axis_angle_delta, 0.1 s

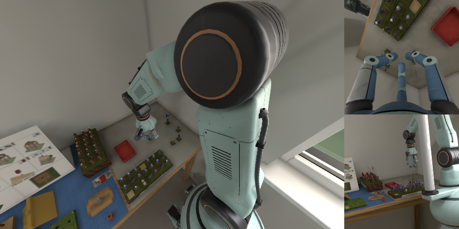R 366 16 186, -6 -8 -100, 99 11 -7, 20, tips 0 -18 146, 15 9 146, -15 9 147. Base. Head -41 46. Camera 34 157 698, 53 -46 -72, -65 -76 0

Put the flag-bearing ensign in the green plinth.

position: 3.4 -5.3 -0.2; rotation: -0.27 0.62 0.74 0.6; gripper: 2.0; thumb: 0.0 0.0 0.1; index: 0.0 0.0 0.0; middle: 0.0 0.0 0.0
base: 0.0 0.0 0.0
